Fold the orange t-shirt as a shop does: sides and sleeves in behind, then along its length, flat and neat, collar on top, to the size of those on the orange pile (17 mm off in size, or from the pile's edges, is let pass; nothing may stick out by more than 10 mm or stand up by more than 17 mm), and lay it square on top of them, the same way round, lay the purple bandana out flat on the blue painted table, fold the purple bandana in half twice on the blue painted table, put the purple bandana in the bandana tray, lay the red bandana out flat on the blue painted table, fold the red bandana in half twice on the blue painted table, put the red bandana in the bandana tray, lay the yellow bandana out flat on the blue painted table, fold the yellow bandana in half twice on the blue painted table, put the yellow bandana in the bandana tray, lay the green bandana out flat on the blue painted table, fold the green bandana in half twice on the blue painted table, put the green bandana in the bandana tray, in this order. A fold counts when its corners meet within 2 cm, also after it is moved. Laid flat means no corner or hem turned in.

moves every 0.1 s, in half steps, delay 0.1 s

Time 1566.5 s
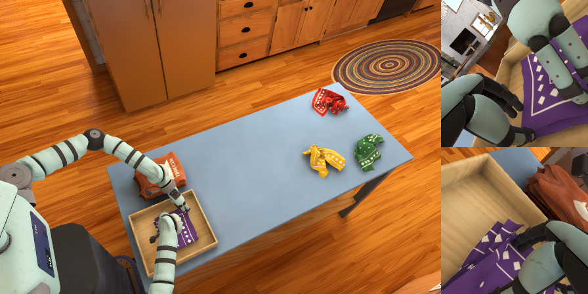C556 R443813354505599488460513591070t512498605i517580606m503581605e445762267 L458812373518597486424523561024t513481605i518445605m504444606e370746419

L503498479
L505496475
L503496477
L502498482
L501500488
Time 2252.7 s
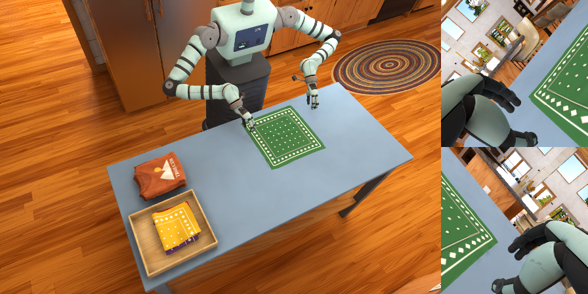C556 R535793476522593471557464426039t512513604i518566605m503565605e437764513 L620793516509593465478536591040t513487604i518435605m503434606e657756612

R511516525494498497500 L473516507494502499500
R509518527493500495500 L471518508494502499500
R512518529495500495500 L471520508492502499500e484530500
R512520529495498495500 L471520508492502499500e484530502
R511520527493498495500 L471518508494502499500e482530502
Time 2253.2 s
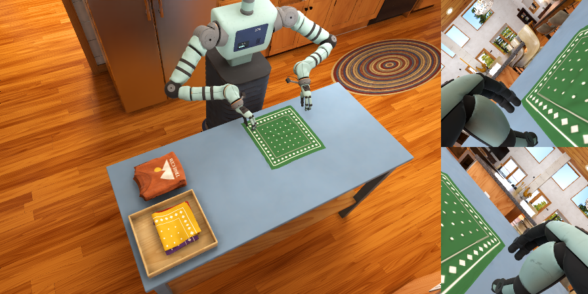C556 R538798482526591467556458428039t512513604i518566605m503565605e439772518 L612799517509591459480542589040t513487604i518435605m503434606e653764613

R511520527494498497500 L471520510494502499500e482530502
R509518527496498497500 L473518507494500499500e482528502
R509516523495498495500 L475516507494500499500
R506512519496498497500 L479512507494502499500
R506510517496500499500 L483510506496502499500
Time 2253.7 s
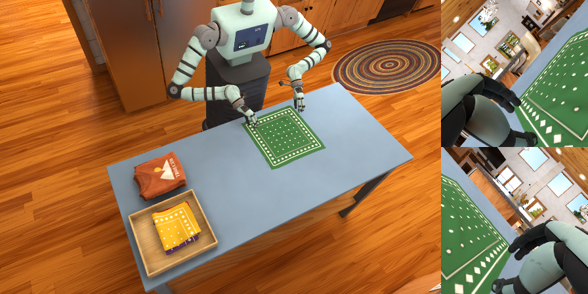C556 R541804489530588463555452432039t512513604i518566605m503565605e440779524 L605804519510588453482548586040t513487604i518435605m503434606e648772614

R506506513498500498500 L488506503
R503504508 L492504503498500500500
hold
hold
hold
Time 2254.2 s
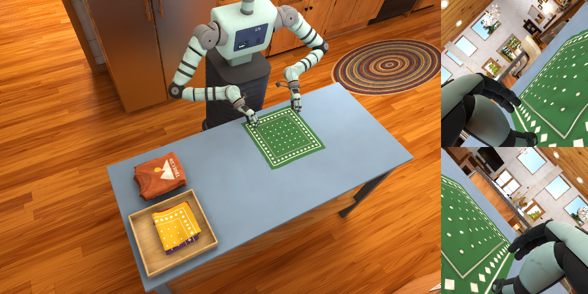C556 R543806491531587462555450433039t512513604i518566605m503565605e441782527 L602806519509587451483550585040t513487604i518435605m503434606e646775614

R499500504 L498500502
R499504506e498500498 L499502504
R499506506e498500500 L499506508
R497508508498500498500e497504506 L499510510
R497512510 L499512510500500498500
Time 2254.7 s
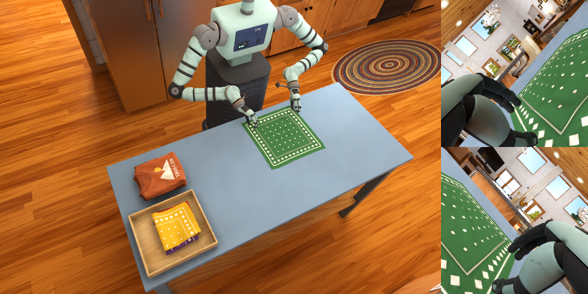C556 R542808492531587461555450433039t512513604i518566605m503565605e441782527 L602808520510587451483550585040t513487604i518435605m503434606e646776615

R497514510 L497514510
R497512510 L497512510
R497512510 L497512510
R497508508 L499508508
R499504506 L499504506
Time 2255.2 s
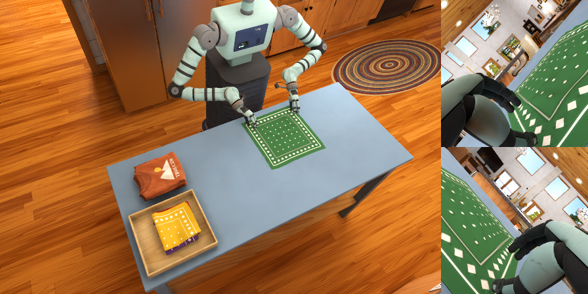C556 R542812495532586461555449433039t512513604i518566605m503565605e440784530 L602812523510587451483550585040t513487604i518435605m503434606e645777618

hold
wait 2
L500498500
R498498500
R498500502
L498500502
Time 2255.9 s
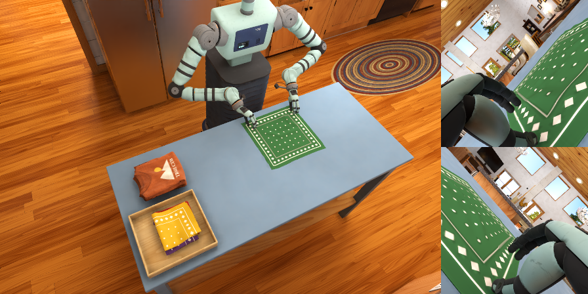C556 R542813495532586461555450433039t512513604i518566605m503565605e440784531 L602813523510587451483550585040t513487604i518435605m503434606e645778618

R500498502
L500500502
R500498500 L500502502
R500498500502500500500
L500502500
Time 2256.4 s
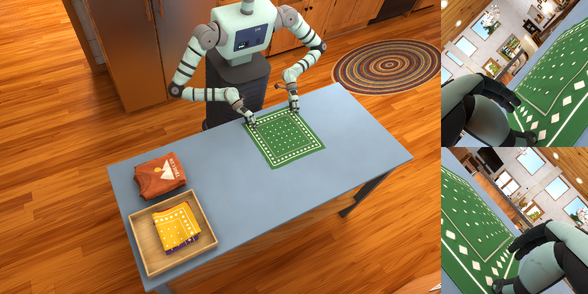C556 R542813495532586461555450433039t512513604i518566605m503565605e440784531 L602813523510587451483550585039t513486604i518435605m503434606e644778619

R498500502 Lt500502501
L500500502498500500500
L498500502t500503501
R499498504 L499500504t500504501
R497498508t500498501 L497500506
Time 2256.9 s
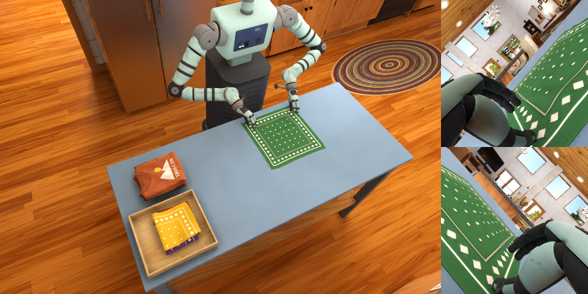C556 R542813495532587462555450433038t512515604i518566605m503565605e440784531 L602813523510586451483550585037t512484604i518435605m503434606e644778619

R495498511 L495500511t500506501
R494498513t501497501 L494500515t500507500
R492498515t501496500 L492500517t500508500
R492500517 L490500517t500509500
R492500519t500495500 L492500517
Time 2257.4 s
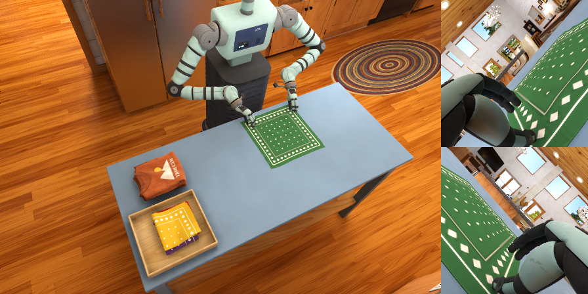C556 R540813498532587462555450433038t513515605i518566605m503565605e439785533 L600813526510586450483551585037t512484605i518435605m503434606e644779621

R492498519 L492500519t501508500
R492500519t500494500 L490500519t501508500
R490500519 L490502519t501509500
R490500519t500494500 L490502519
R490500519 L491500521
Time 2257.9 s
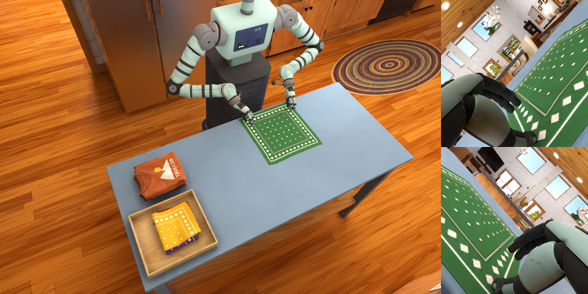C556 R538813503532587462555450433038t513514604i518566605m503565605e436785536 L598813531510586450483551585039t513486604i518435605m503434606e643780625

R492500519t500494500 L490500519
R492500519t500494500 L492502519t500508500
R492498517t500493500 L492502517
R492498515t500493501 L492500515
R494500513 L492500515
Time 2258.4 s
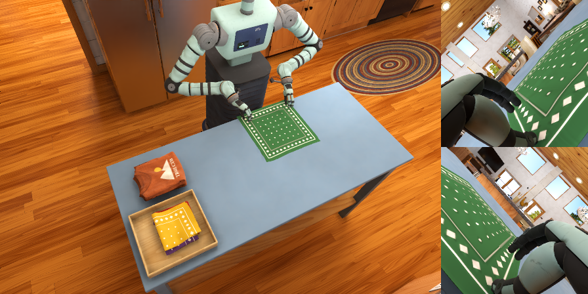C556 R536813507532587462555450433040t513513604i518566605m503565605e434786540 L596813535510586450483551585040t513487604i518435605m503434606e642780628

R495500511 L494502513
R495500511 L495502509
L497500506
R499502504 Lt500507501
L499500504
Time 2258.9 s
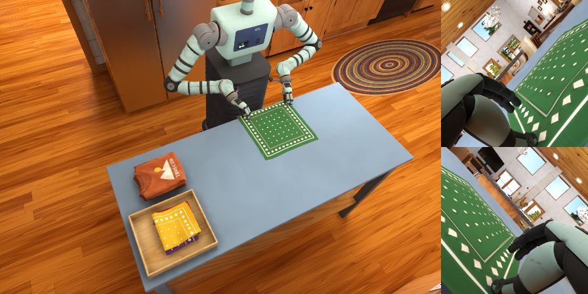C556 R535813510532587462555450433040t513513605i518566605m503565605e433786542 L595813538510586450483551585041t513488604i518435605m503434606e641781630

hold
hold
hold
R500496502 L498496500
R500490502 L498492500
R500482500498500500500 L498486502502502502500t500505500
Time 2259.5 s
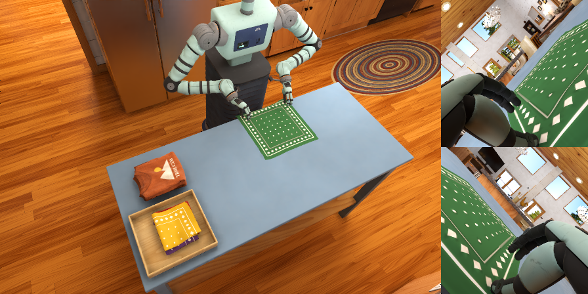C556 R535813510532587462555450433042t513511605i518566605m503565605e433786542 L595812538510586451483550585043t513490605i518435605m503434606e641781630

R500478500t500496499i500504500m500504500 L500480502t501507499i500495500m500495500
R499480504498500498500t500496499i500508500m500508500 L499480504498500500500t500504500i500492500m500492500
R495482507496500497500t500497500 L497482506494500499500t500501500
R491484511496500497500t500499500 L498482512494500499500t500499500
R490484513493500495500 L496484517492500499500
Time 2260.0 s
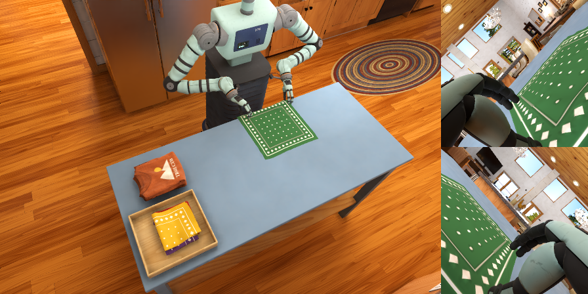C556 R534808510533585460554448434055t512505604i518573605m503572605e432785543 L594808539509586449484552584056t513496605i518428605m503427606e642780631

R488484516491498493500 L494486519490502497500i500499500
R486488518491498493500 L495488521490502497500
R486492518491500493500e482490516 L495490521488500498500e500492520
R488494518491498493500 L495492523488500498500e499492520
R486498518491498493500 L495498523490502497500e497494525
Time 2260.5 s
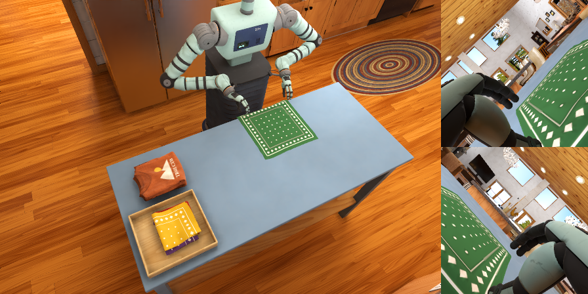C556 R531805515539580454551440439055t513505604i518573605m503573605e428783547 L593805544511580441485560579056t513495605i518427605m503427606e641778636

R486502520491498491500 L493502523490502499500
R485506522491500491500 L493506525488502499500
R482508520491500491500 L493510527486500498500
R482512518491498491500 L493512527486500498500
R484514518491498491500 L493512525488502498500
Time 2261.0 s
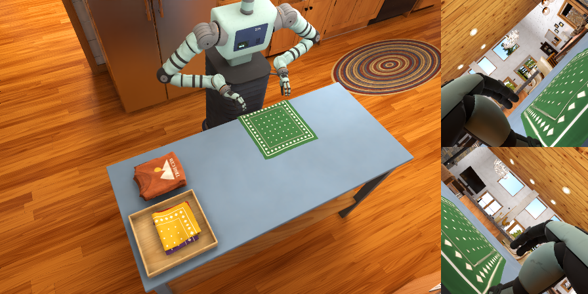C556 R527807520545572447547431445055t513505604i518573605m503573605e423781554 L592807550511572432487569571056t513495605i518426605m503427606e639777644

R490514515491500493500 L496514519488502498500
R493516511491500493500 L498516512488500498500
R495518505491500493500 L499518508490500497500
R496520502491500493500 L499520504490500499500
R498522502491500491500 L498522502490500499500
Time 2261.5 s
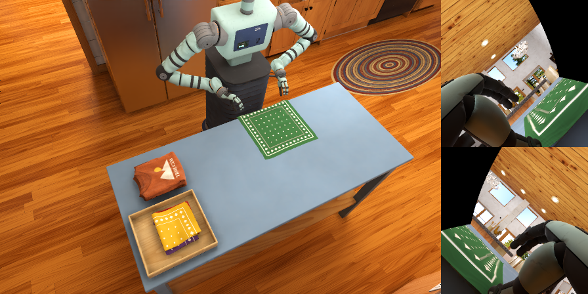C556 R525812522551564442542423452055t513505604i518573605m503573605e421781559 L591812554512564424489577563056t513495605i518426605m503427606e637778648

R498524502491500491500 L500524502490500497500
R498526502493500493500 L500526502490500497500
R498524500493500495500 L500524502490500499500
R498516500496500497500 L498516502494500499500
R498510500498500498500 L498508502496500499500
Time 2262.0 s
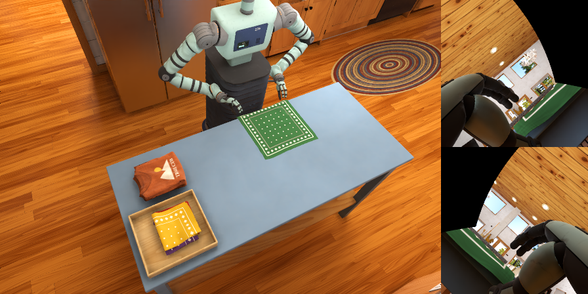C556 R524818523555555437536417458055t513505604i518573605m503573605e424784561 L591819554513556418491583555056t513495605i518426605m503427606e633782648

R500504502 L500504502
L500500500
R500498500500500500500
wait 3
L502498500
R500498498 L502498498
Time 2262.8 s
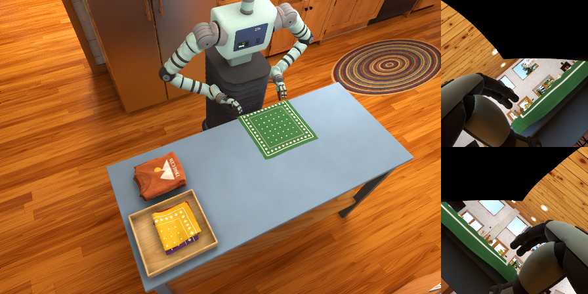C556 R524820523555554437536416459055t513505604i518573605m503573605e424784561 L591820554513555417491584554056t513495605i518426605m503427606e632783648

hold
hold
hold
R504498498500498500500 L500496498
R505496493 L499496494500498500500
R507496491500498500500 L499494492
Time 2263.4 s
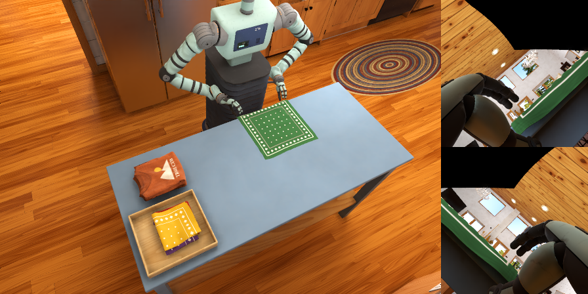C556 R525820522556554437536416459055t513505604i518573605m503573605e425784560 L591819554513555417491584554056t513495605i518426605m503427606e632783648

R507496489 L501494492500498500500
R507496489 L501496490500498500500e503504490
R509496491 L501498490
R511496489 L502498488
R510496487 L504496485
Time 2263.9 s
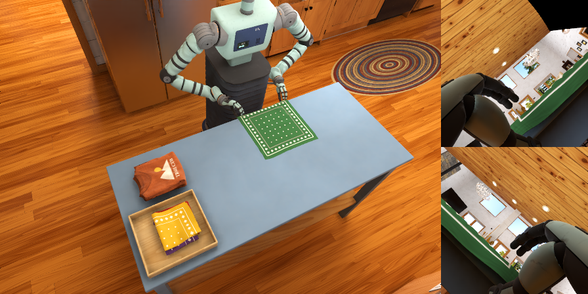C556 R527819519556554438537416460055t513505604i518573605m503573605e426785558 L591819551515555417490584554056t513495605i518426605m503427606e632784646

R510498487 L504496481
R512498484 L504498481
R512498484500498500500 L504498481
R510496487 L504498483
R507496491 L504498487
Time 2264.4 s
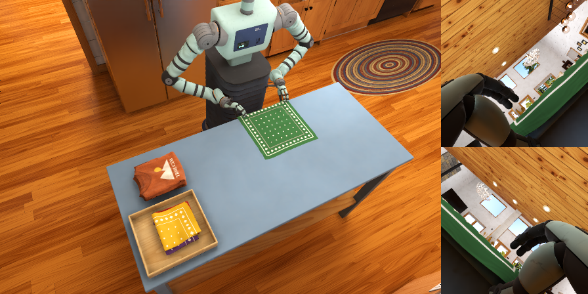C556 R530819515557554438537416460055t513505604i518573605m503573605e428787556 L592819546515555417490584554056t513495605i518426605m503427606e632785643

R505498495 L503496492
R502496498
R500494500 L500494500
R500492500 L500492500
R500490500 L500490500
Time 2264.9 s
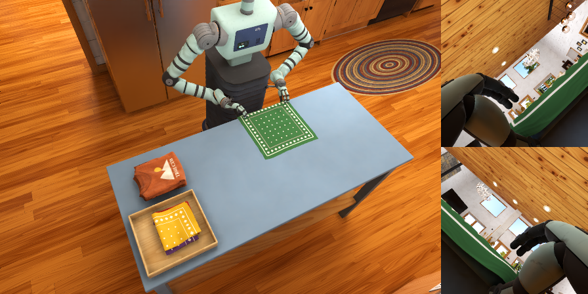C556 R531819514557555438537416460055t513505604i518573605m503573605e429787555 L593818544515555418490584554056t513495605i518426605m503427606e632786641

R500488502 L500488502
R500488502 L500488502
R498488502 L498490502
R498488502 L498490502
R498488502 L498488502
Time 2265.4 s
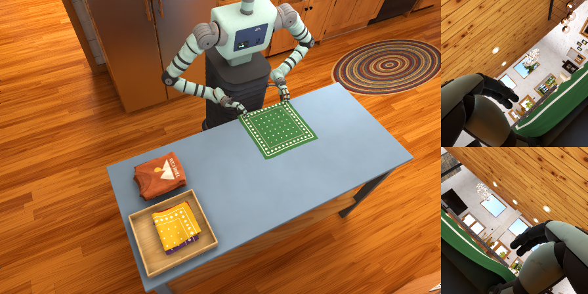C556 R531816514557555438537416460055t513505604i518573605m503573605e428787555 L593816544515555418490584554056t513495605i518426605m503427606e633785642

R498488502 L498488502
R498488502 L498490502
R499488504 L499490504
R499490504 L499488504
R498492502 L498490502
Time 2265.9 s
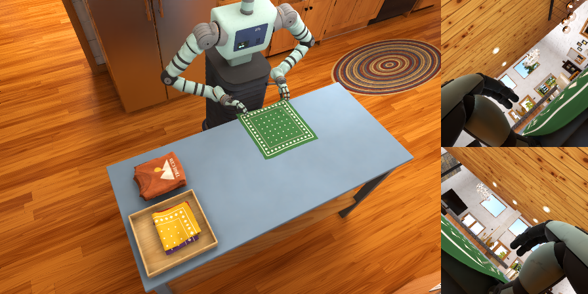C556 R531814515557555438537416460055t513505604i518573605m503573605e427786555 L592814545515555418490584554056t513495605i518426605m503427606e633784643

R498492502 L498492502
R500490502 L500492502
L500492500
R500494500 L500492500
R500494500
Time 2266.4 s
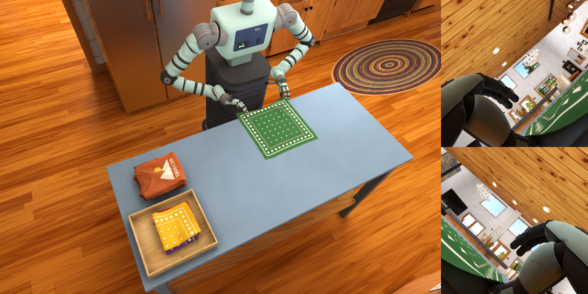C556 R531812515557555438537416460055t513505604i518573605m503573605e427786556 L592812545515555418490584554056t513495605i518426605m503427606e634784643

hold
hold
R498500502502500502500t500503500i500497500m500498500 L498500502504500500500t500498500i500502500m500503500
R498500502504500503500t500505500 L498502502506500501500t500497500i500501500m500501500
R498500502504500503500t500503500 L498502502504500501500t500493500i500504500m500503499
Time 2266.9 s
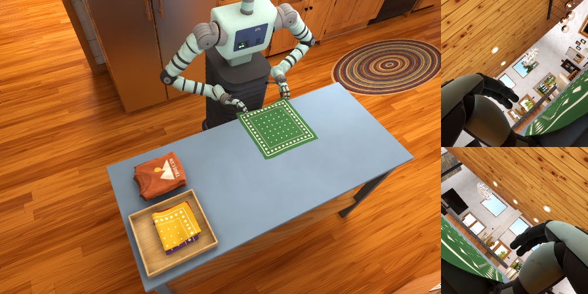C556 R531812515556555438537417459055t513505604i518573605m503573605e427785556 L592812545515556418490583555056t513495605i518427605m503427606e634784643

R498502502t500505500i500495500m500495500 Lt500496500i500504500m500504500
R496502502502502502500t500505500i500495500m500495500 L500500504502500500500t500496500i500504500m500505500
R498502502i500495500m500495500 L500502504504500501500t500496500i500505500m500505500
R498502502502500502500t500504500i500495500m500495500 L498502502504500501500i500505500m500505500e503498496
R498502502504500503500t500504500i500495500m500495500 L498502502504500500500t500494500i500505500m500505500
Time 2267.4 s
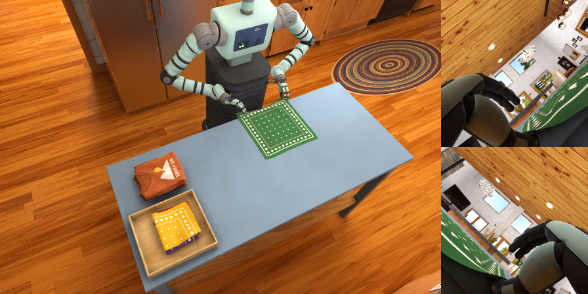C556 R530813515554558440539419457041t513513605i518566605m503567606e426785556 L592814546514559421489581558043t513489605i518433605m503433605e634783644

R498502500504500503500t500504500i500495500m500494500 L500502502504500500500t500496500i500505500m500505500
R498502502504500503500t500506500i500495500m500494500 L500502502504500501500t500494500i500505500m500505500
R498502502t500504500i500495500m500494500 L499502504504500501500i500506500m500505500
R498502502502500504500t500506500i500495500m500494500 L499502504504500501500t499494500i500506500m500505500
R496502502502500504500i500495500m500494500 L500502504504500501500i500506500m500505500
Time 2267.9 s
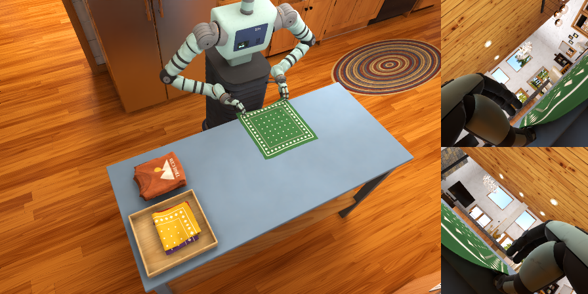C556 R530815516553562442541422454027t513519605i518559605m503558606e426785557 L592815547514562423489578561029t513482605i518441606m503441605e634783644

R496500502502500502500t500504500i500495500e497496492 L500502502504500500500t500495500i500506500m500505500
R498500502502500502500t500505500 L500500502504500500500t500495500m500504500
Rt500502500i500499500 Lt500497499i500502499m500501499
Rt500506498i500497499m500497499 Lt500493498i500505498m500502499
Rt500501500i499500500m500499500 Lt500499500i500501500m500501500
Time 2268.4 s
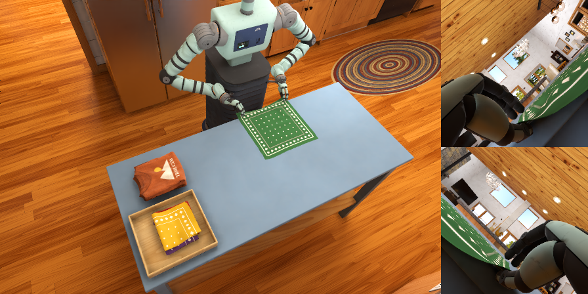C556 R529816516551564443543423452016t513524605i518553605m503553606e425784556 L592816547514564425489576563016t513475604i518447605m503446605e635782644

Rt500504499i500497499m500498499 Lt500496499i500503500m500502500
Rt500499501i500500501m500501500 Lt500501501i500499501m500501501
Rt500501500i500499500m500499500 Lt500498500i500501500m500501500
Rt500506498i500497499m500497499 L498498502t500494499i500503499m500502500
R498500502t500504500i500496500m500496500 L498500502t500497500i500504500m500504500
R497502504m500496500 L499502504t500497500m500505500
R497504504i500498501m500496501 L499504506t500498501i500503501m500505500
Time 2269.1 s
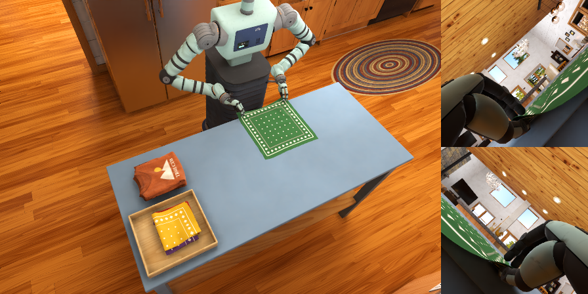C556 R529816516551564443543423452006t513530603i518549604m503549604e425784556 L592816547514564425489576563006t513469604i518452605m503449605e635783644

R497504504t500502500i500496500m500496500 Li500504500m500505500
Rt500503500i500495500m500495500 L500500502t500497500i500505500m500505500
Rt500504500i500495500m500495500 Lt500496500i500505499m500505500
Ri500495499m500495500 Lt500495500i500505499m500505500
Rt500505500i500494499m500494500 Lt500494500i500505499m500506500
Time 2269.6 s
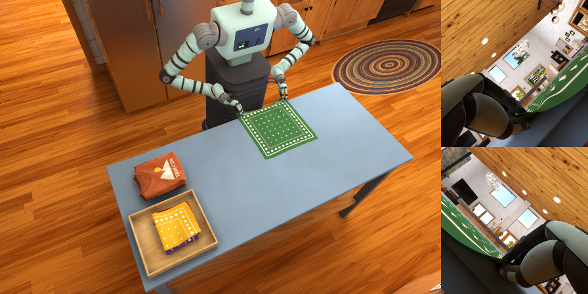C556 R529817517551564443543423452000t513532604i518545606m503544606e425784556 L592817548514564425489577563000t513468605i518456606m503456606e634783645

R500498500t500506500i500494498 Lt500497499i500505499
Rt500502499m501497498 Lt500492498i499504499m501504498
Rt500509497m501494497 Lt501485495i499508497m501506496
Rt501515495i499492497m501492496 L500500500t501479493i499510496m501508495
Rt501520493i498490496m501491496 Lt502479493
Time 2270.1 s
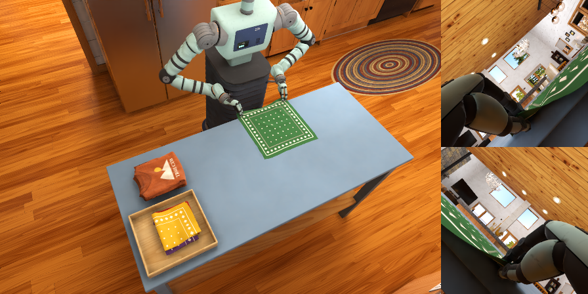C556 R529817517551564443543423452000t513530606i518542605m503542607e425784556 L592817548514564425489577563000t513469606i518458606m503457607e634783645

hold
Lm501509496
hold
Lt501479493
hold
Rt502519493i501490496 Lt501478492i496511495
R500496500504500501500t502520493 L500496498502500502500t501478492m501510495
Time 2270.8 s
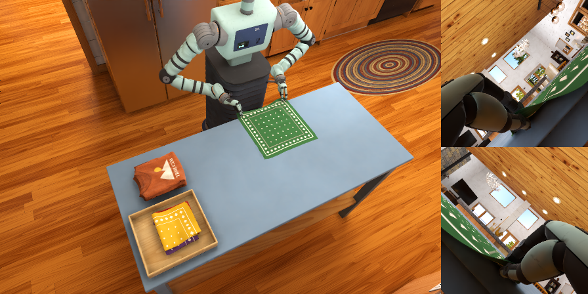C556 R529817517551564443543423453000t512531605i516541605m503542607e425784556 L592817548514564425489577563000t514468606i520458606m503457607e634783645

R502492498506500503500m501490495 L501492496504498501500t501478492i496512495
R503488494507502507500 L503486496508498501500m502510495
R503484492509502509500 L503480494512498502500i499514494
R503478492513502510500 L505476491517496504500
R505474491513502510500 L505474489517496504500
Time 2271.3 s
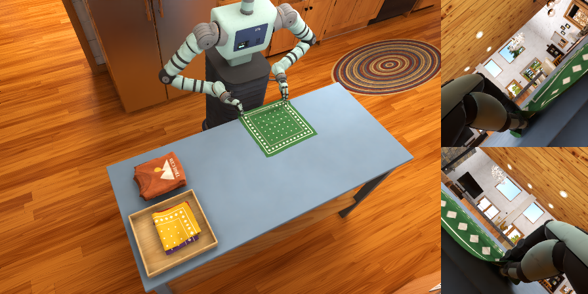C556 R529814516547571447547429447000t513533605i520540605m505540606e425784555 L593814547514571430486571569000t512465606i515457606m503461606e635782644

R507472489511504511500 L505472489516498502500
R506472487511504511500 L505472489516498502500
R506474487513502508500 L504472487513496504500
R508472485511504509500 L506470485511494505500
R510468483509506509500 L510468481512494502500e506504471
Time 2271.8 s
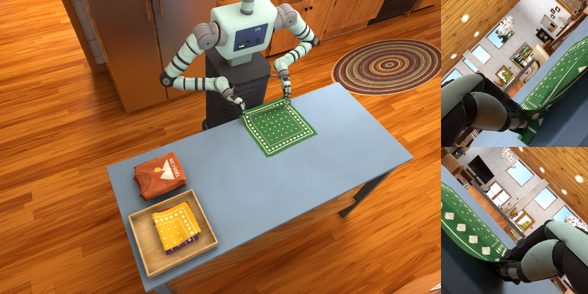C556 R531808512538581455551441438000t513533605i520541605m505540606e427784550 L594807544513580442481560578000t512465606i516456606m503461606e637782641

R512466480509506507500 L509466479512494502500e504506467
R511466476509506507500 L507466475510496503500e472530487
R511468476509504507500 L501466474510498503500e373588532
R513468478509504507500e536520481 L507466475510496503500e279616542
R511466476509506507500e549536506 L520466479510492501500e244592502
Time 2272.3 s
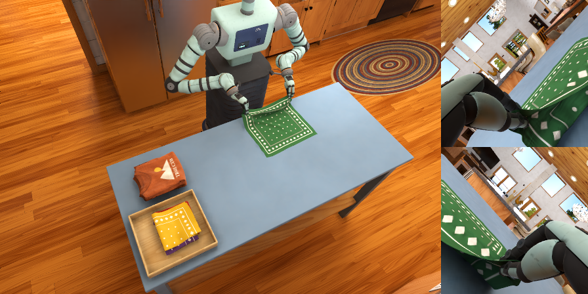C556 R534800506530587461552451430000t513533605i520541605m505540606e434786542 L596799537512587452477549584000t512465605i516456606m503461606e626792639

R511468476511506507500e557536505 L520470479512490502500e304552450
R513470474511506509500 L515474476513492504500
R517472472513508508500 L517472472515492504500e481512414
R519470471513508510500 L518470469515492506500e507506408
R517470472513508510500 L517472472515492506500e511500408
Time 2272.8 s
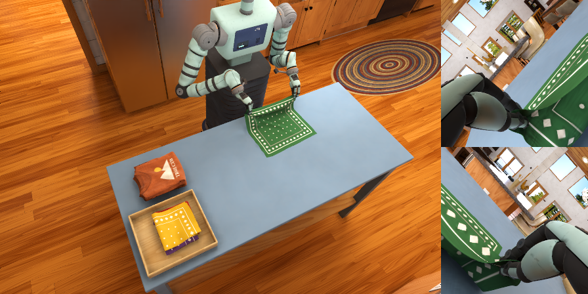C556 R537792499521593470551463422000t513534605i520541605m505540606e449794539 L601792531512593465469537588000t513465605i516456606m503461606e587806626

R515472474513508508500 L513472474517492506500e507494410
R513476474513506508500 L511474474517492504500e506488415
R513480474515506510500 L511478474517494504500e506486423
R513484476515508510500 L513484474517494506500e507484429
R515486476515508508500 L515486474515492508500e506482435
